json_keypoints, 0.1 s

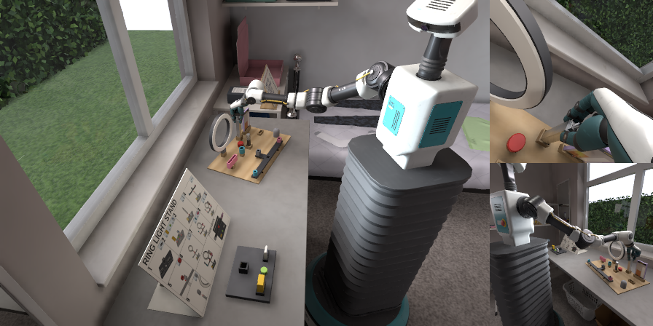R 483 -676 136, 0 0 -100, 79 -61 0, 14, tips 15 32 126, 21 62 128, 3 60 129, -10 41 66, -21 39 60. Base. Camera 679 764 1002, -12 -77 -63, -98 19 -4
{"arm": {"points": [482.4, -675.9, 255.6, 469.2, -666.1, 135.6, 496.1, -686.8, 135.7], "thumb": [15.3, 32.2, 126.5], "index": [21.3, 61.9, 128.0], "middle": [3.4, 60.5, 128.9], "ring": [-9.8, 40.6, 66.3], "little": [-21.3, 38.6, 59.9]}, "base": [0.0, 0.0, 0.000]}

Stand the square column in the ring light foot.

{"arm": {"points": [482.7, -676.4, 270.1, 474.6, -670.6, 150.1, 490.9, -683.1, 150.1], "thumb": [14.5, 63.8, 114.5], "index": [20.5, 48.3, 124.1], "middle": [4.6, 45.2, 122.0], "ring": [-9.9, 40.7, 66.0], "little": [-21.1, 38.6, 60.0]}, "base": [-0.1, -0.1, 0.000]}
